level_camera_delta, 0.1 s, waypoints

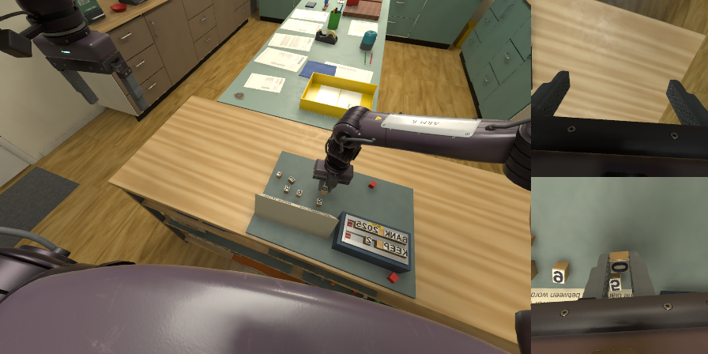R 208 601 355, 1 100 0, 97 -1 -23, 21. L -320 264 373, 0 100 0, -98 0 19, 110. Base. Camera 660, 0 83 55, 100 0 0

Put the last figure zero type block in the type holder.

R533442412499421501490 L500500500500500500500 B500500500
